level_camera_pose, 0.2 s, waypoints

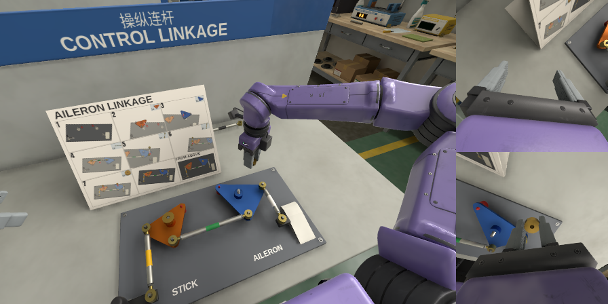R 76 452 403, 0 100 1, 60 -1 80, 30. L -497 393 207, 28 85 45, 85 0 -53, 94. Base. Head -20 46. Camera 541, 0 72 70, 100 0 0
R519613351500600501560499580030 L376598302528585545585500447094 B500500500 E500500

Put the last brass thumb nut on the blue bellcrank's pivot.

R509610328500600501535499594020
